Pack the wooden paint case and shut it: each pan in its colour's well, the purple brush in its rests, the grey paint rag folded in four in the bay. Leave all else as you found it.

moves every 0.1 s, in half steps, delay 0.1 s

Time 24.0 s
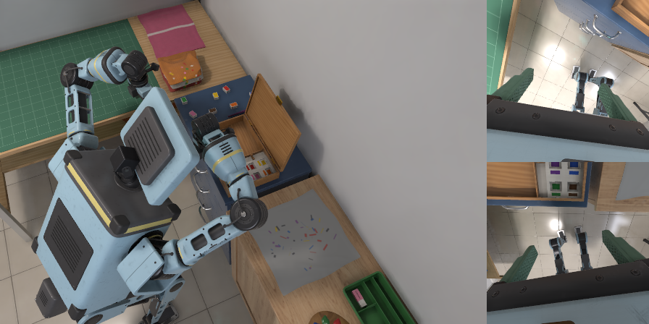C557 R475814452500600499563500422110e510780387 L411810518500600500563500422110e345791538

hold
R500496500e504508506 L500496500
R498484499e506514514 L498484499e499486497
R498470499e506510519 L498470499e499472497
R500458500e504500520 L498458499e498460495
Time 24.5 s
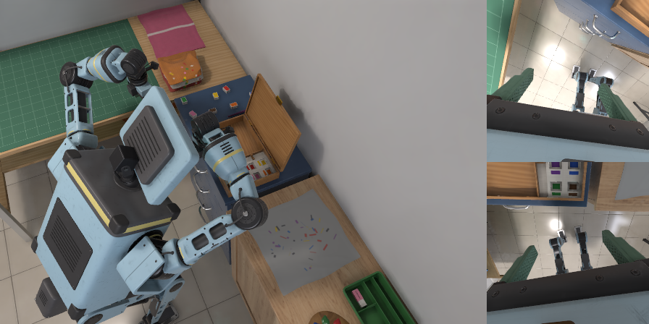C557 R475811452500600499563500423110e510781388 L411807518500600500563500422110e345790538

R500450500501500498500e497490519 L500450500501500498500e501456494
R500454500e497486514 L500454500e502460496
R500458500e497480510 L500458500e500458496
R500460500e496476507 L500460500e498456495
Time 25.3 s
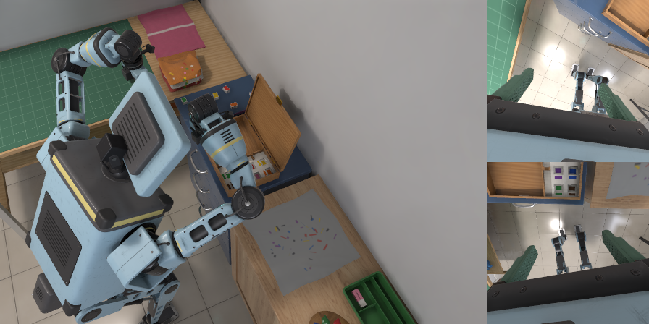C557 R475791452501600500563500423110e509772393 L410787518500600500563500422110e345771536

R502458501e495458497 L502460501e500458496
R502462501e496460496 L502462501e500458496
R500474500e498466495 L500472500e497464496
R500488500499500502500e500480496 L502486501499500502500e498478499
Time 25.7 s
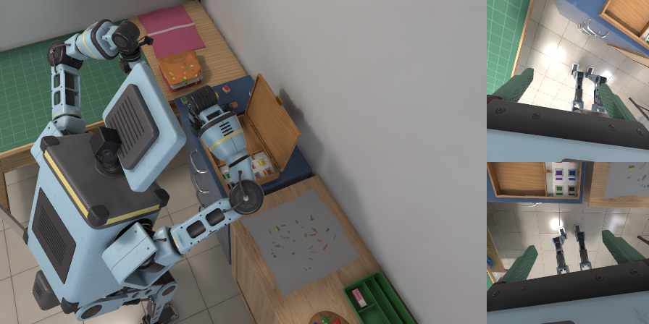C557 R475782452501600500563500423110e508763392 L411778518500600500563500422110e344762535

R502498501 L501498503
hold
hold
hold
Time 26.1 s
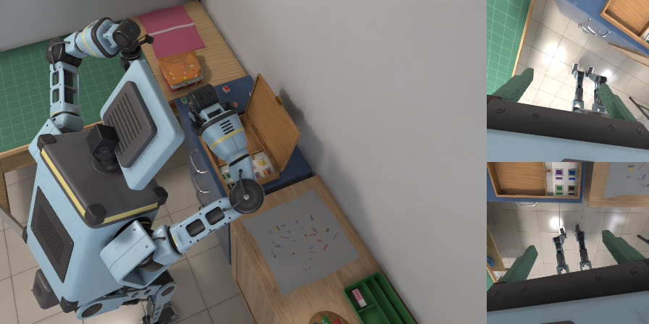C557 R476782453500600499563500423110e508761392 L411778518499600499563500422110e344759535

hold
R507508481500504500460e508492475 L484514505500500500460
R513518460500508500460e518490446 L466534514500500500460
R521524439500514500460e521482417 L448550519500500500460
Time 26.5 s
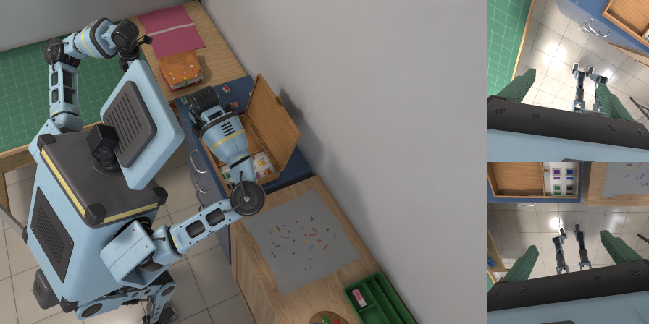C557 R477783450500600499562500421099e509761390 L408780519500600500563500422096e343760535

R527530424500516500460e516472396 L435560523500500500460
R529534416500518500463e513478386 L428566527500500500466
R530536414500518500500e512500392 L428568529
R531536415500518500500e512522401 L429568530
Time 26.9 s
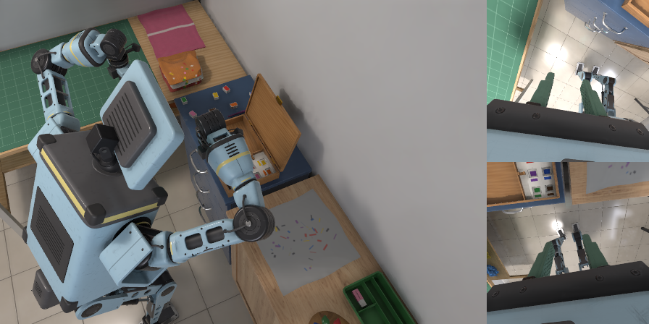C557 R482791433500600500551500414042e512756368 L394794525500600499563500422040e327772534

R531538415500518500500e508532403 L430568528502500501500
R531538415499518502500 L428568527
R531536415499518502500 L428568527
R531538415498520499500 L430568528
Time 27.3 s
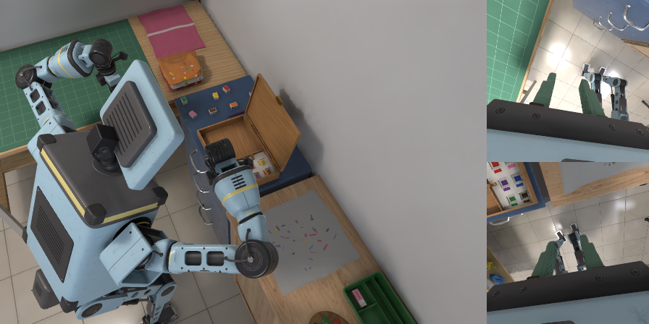C557 R489799414499600500539500408040e514763346 L378810531500600500563500422040e309784526

R531538415498520499500 L436562526
R531536415500518500500 L447548521
R531536415500518500500 L464532513
R531538415498518499500 L481516506
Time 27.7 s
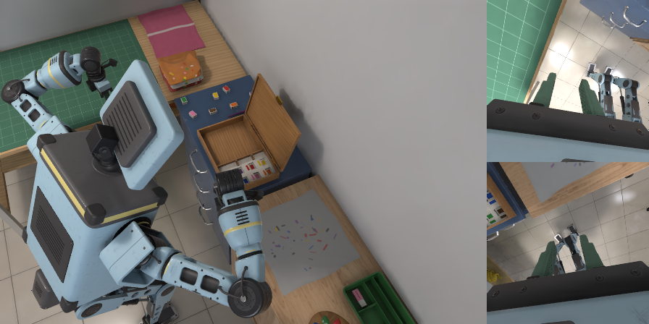C557 R496807394500600500525500403040e510773324 L365822537500600500563500422040e296793515

R531538415498518499500
R531536415500518500500
R531536415500518500500
R530536417498518499500
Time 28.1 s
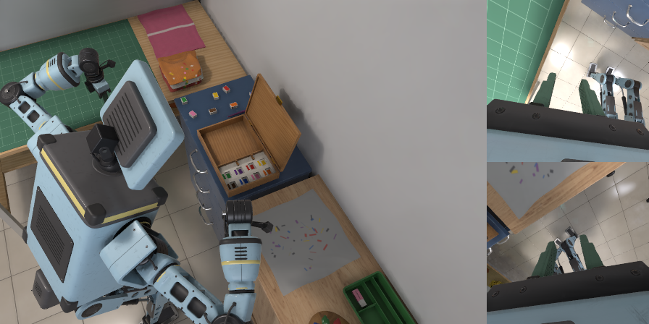C557 R503816375500600500511500401040e498783304 L364823537500600500563500422040e294794513

R527534424498516499500
R521526441500512500500
R516518459500510500500e465518476
R509510478 Le498494499
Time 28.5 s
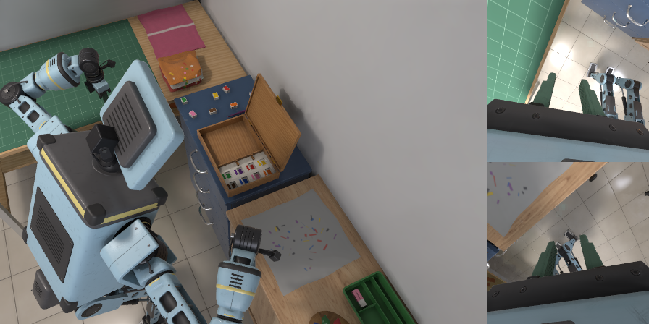C557 R508823360500600500500500400040e484789291 L364823537500600500563500422040e294794513

Re496504496
hold
hold
hold
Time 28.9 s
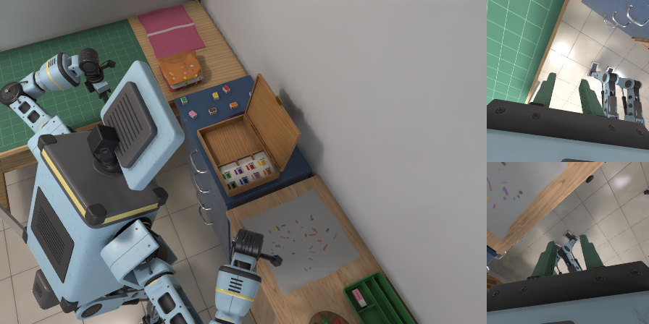C557 R509823359500600500498500400040e482790290 L364823537500600500563500422040e294794513

hold
B504500496
B515499486
B530497471
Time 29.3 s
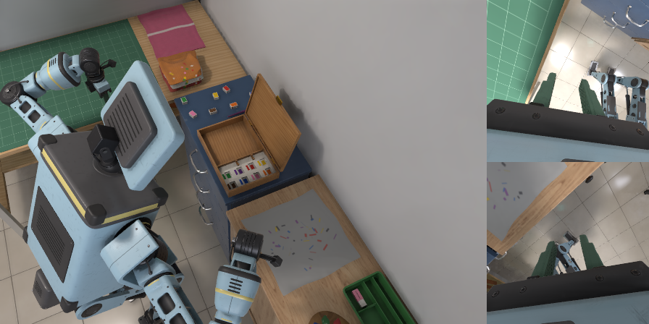C557 R509823358500600500498500400040e482790290 L366823538500600500562500422040e295794514

R508502506500500500500 B543496458
B552495451
B554494449
L500500500 B550494452
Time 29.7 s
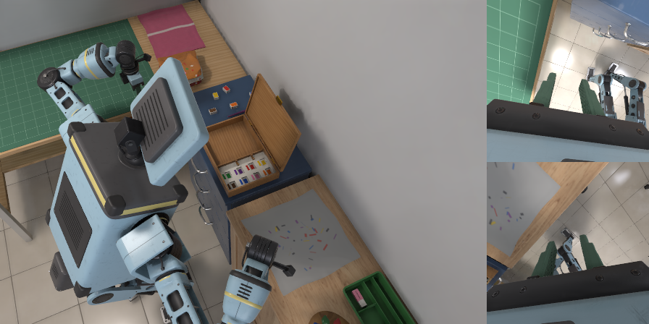C557 R520823353500600500484500401040e483790288 L402823550500600500551500414040e324794533

B541496460
R497500497 B528497473
B512499488
R493498496
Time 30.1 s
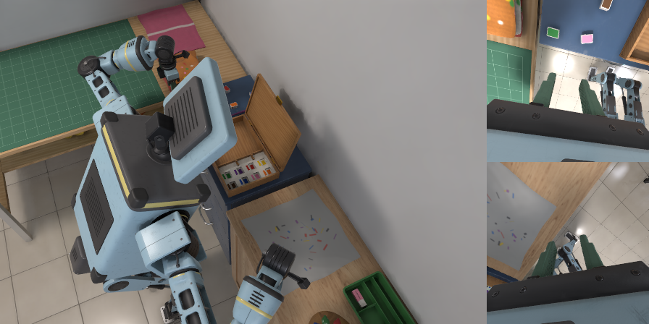C557 R529824347500600500474500403040e485790287 L433824555500600500542500409040e358794549

hold
hold
hold
hold
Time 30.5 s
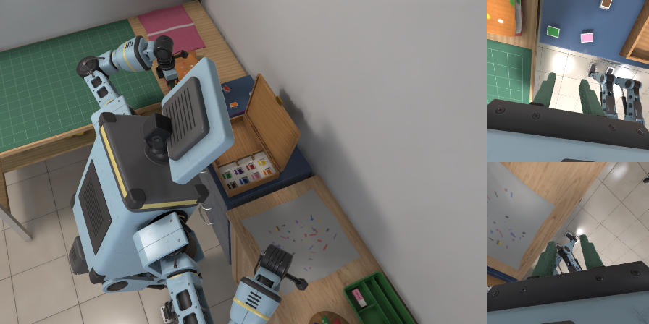C557 R528823346500600500474500403040e484790286 L431823555500600500542500409040e358794549

hold
hold
E506501
E526507
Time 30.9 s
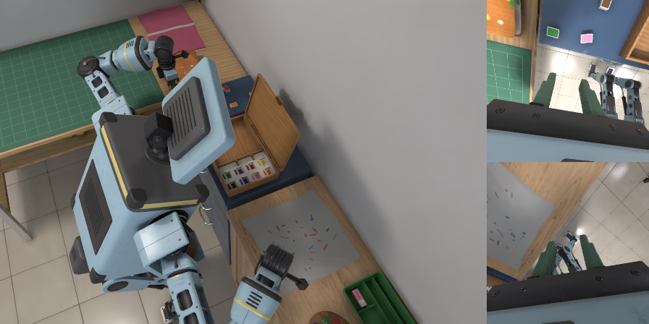C557 R528823347500600500474500403040e485790286 L431823555500600500542500409040e358794549

E555515
E580521
E586523
E569518
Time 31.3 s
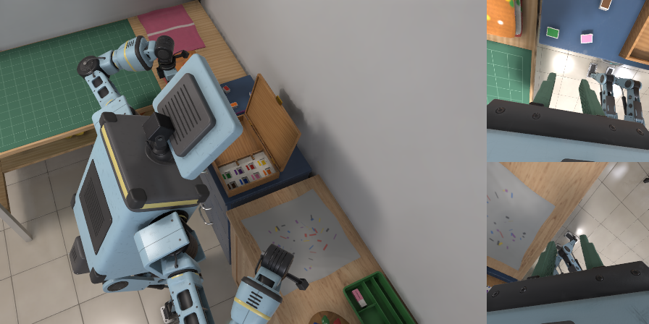C557 R528823347500600500474500403040e485790286 L431823555500600500542500409040e358794549

hold
hold
hold
hold
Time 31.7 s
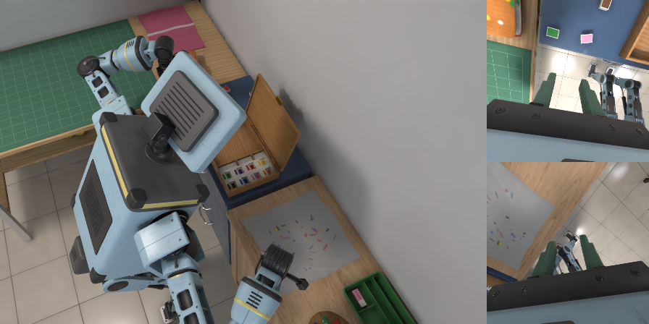C557 R528823347500600500474500403040e485790287 L431823555500600500542500409040e358794549

hold
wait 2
L506506499500508500500
L510514500500518500500
L514520498500528500500
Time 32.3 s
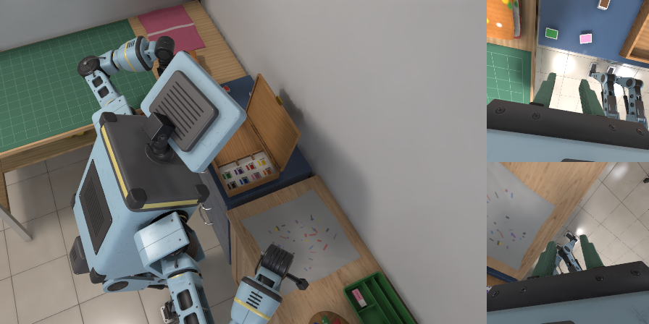C557 R528823347500600500474500403040e485790286 L432824555500600500538500407040e358794549

L517522498500534500500
L520524497500536500500
L521526498500536500500
L521526498500538500500
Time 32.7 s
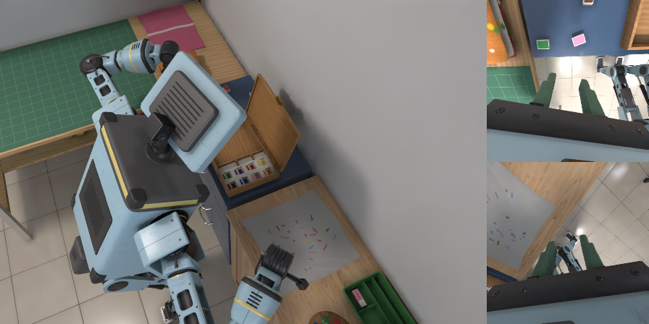C557 R528823347500600500474500403040e485790286 L436829554500600500513500401040e360793551

L518526499500538500500
L518526499500536500500
L520524497500536500500
L520524497500536500500
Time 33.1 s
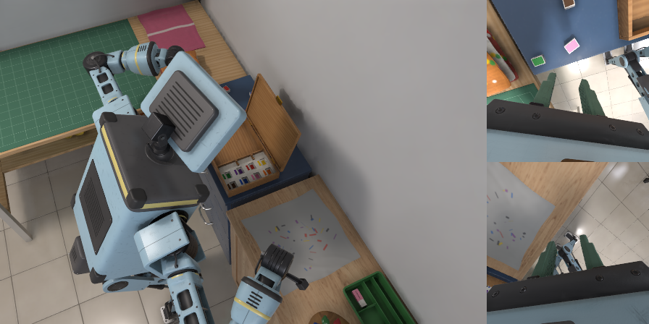C557 R528823347500600500474500403040e485790287 L440835554500600500484500401040e363791552

L520526497500536500500
L521526498500538500500
L521526498501538498500
L520526497501536498500
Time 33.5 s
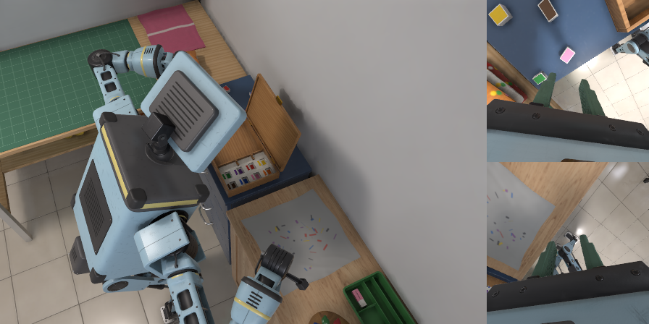C557 R528823347500600500474500403040e485790287 L445841554500600500456500410040e367790554

L518526499500536500500
L518524499500534500500
L517526498500532500500
L511528498500524500500
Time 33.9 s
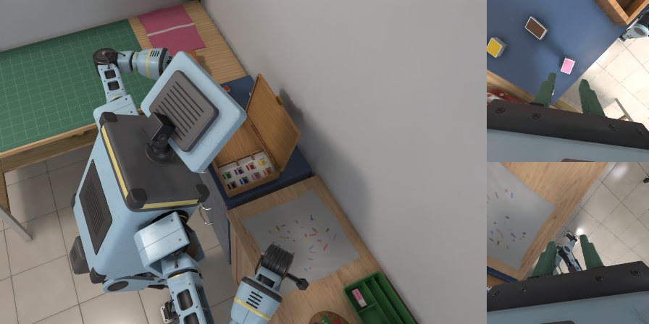C557 R528823347500600500474500403040e485790286 L449847553500600500434500425040e371790556

L507528500500512500500
L504518501500506500500
hold
hold
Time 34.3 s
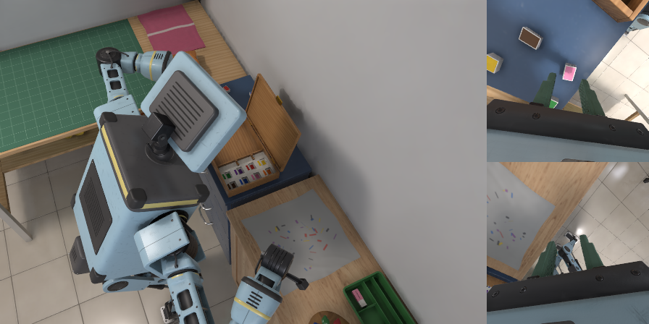C557 R528823347500600500474500403040e485790286 L451852553500600500427500432040e373790557

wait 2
L498512499500500500497
L498526499
L498534499
L498536499
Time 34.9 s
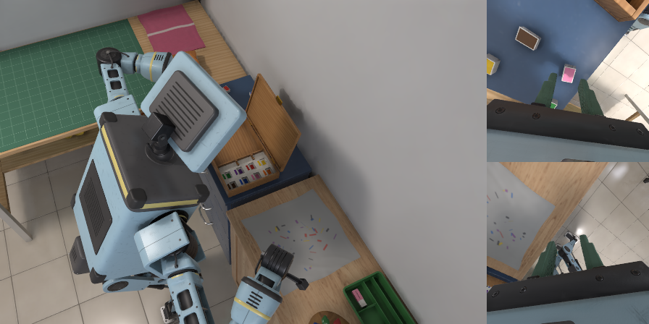C557 R528823347500600500474500403040e485790286 L450854553500600500427500432037e373790557

L500532497
L500524497
L498514499
hold
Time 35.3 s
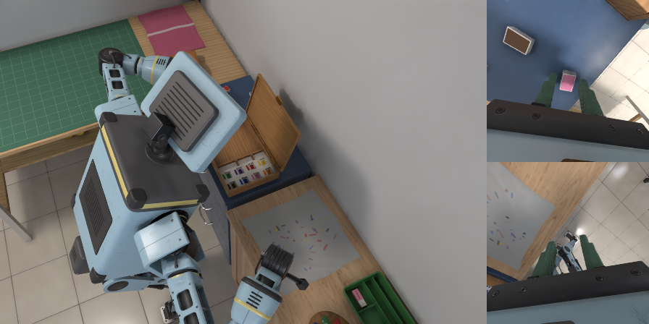C557 R528823347500600500474500403040e485790286 L450861552500600500427500432037e374791558

hold
hold
hold
L500498500500500500463
hold
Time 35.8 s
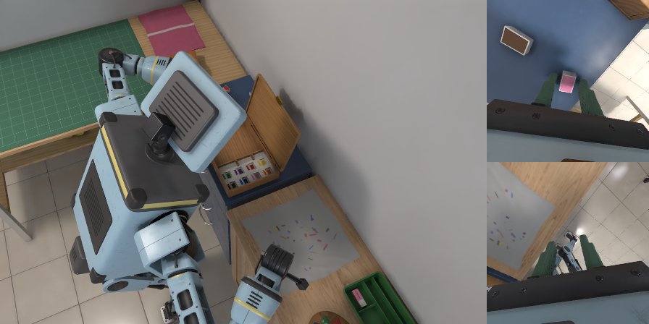C557 R528823347500600500474500403040e485790286 L450862552500600500427500432037e374791558

L500500500
hold
L500498500
L500478500
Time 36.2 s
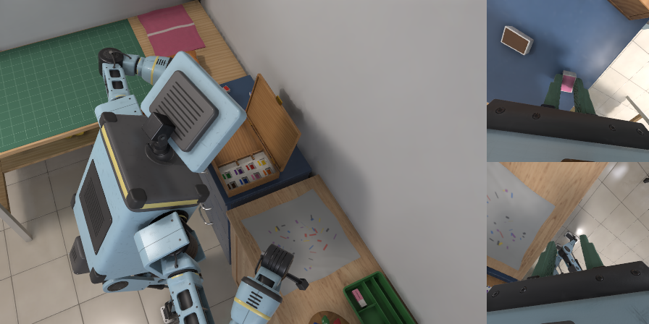C557 R528823347500600500474500403040e485790286 L450862552500600500427500432020e374791558

L503456500
L504444495
L512442487500502500500
L531456466500504500500
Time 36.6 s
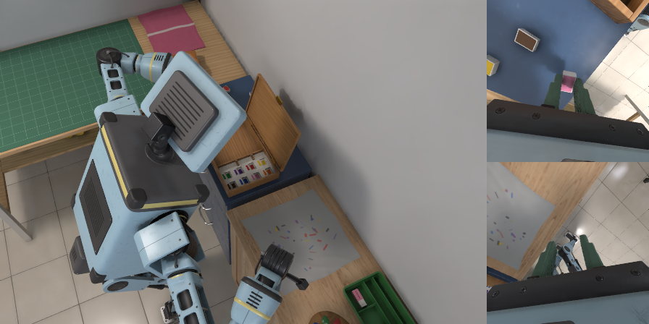C557 R528823347500600500474500403040e485790286 L451852552500600500427500432020e373790557

L549472445500506500500
L561486433500508500500
L564496425500508500500
L565500424500508500500e598488516
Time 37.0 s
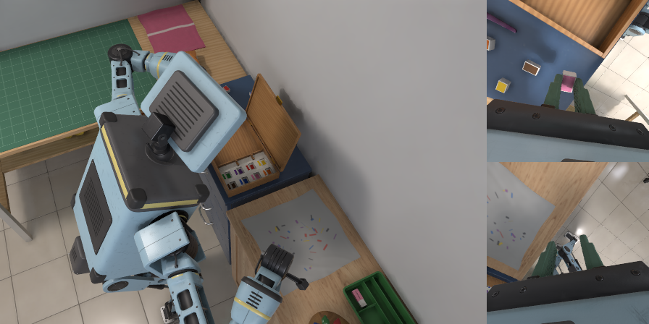C557 R528823347500600500474500403040e485790287 L462846539500600500423500436020e385789561

L567500425498508499500
L567500425498508499500
L565502424498508499500
L565500424500510500500
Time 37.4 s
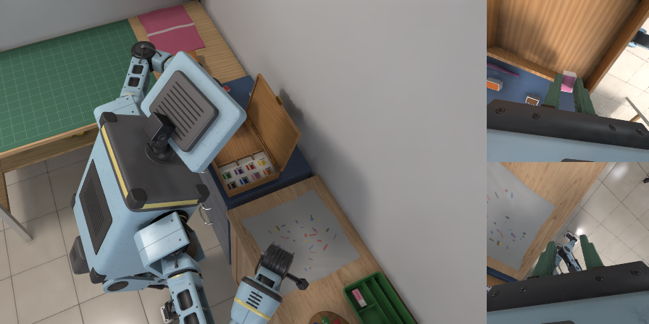C557 R528823347500600500474500403040e485790287 L476847522500600500420500441020e407787563

L567498425500510500500e604492481
L567500425498508499500e601492473
L564500425498508499500e595494467
L565500424500508500500
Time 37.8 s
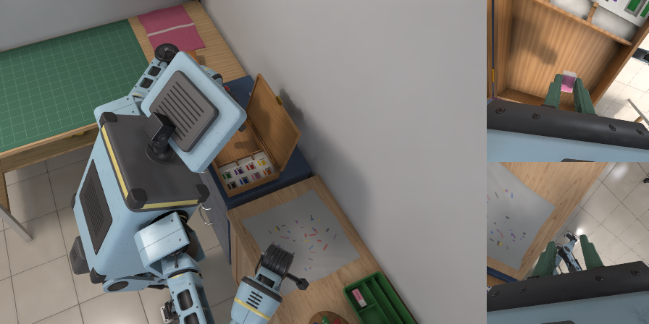C557 R528823347500600500474500403040e485790287 L491847505500600500416500446020e431786559

L567500425500508500500
L565500424500508497500
L564500425500508497500
L564500425500508500500e577496438
